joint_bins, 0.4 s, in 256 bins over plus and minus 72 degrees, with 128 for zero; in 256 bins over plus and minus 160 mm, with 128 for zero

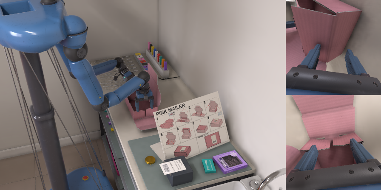R joints -15 9 95 0 -104 -68, 479 -109 82, 0 0 -100, -99 13 0, 84. L joints 11 7 83 50 -84 -13, 525 129 81, 24 -73 -64, 11 68 -73, 65. Torso joints 831. Base. Camera -220 -1601 1238, 35 76 -54, 90 -43 -2

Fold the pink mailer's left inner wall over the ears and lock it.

128 128 128 128 128 128 231 108 117 152 94 145 145 176 128 128 128 128
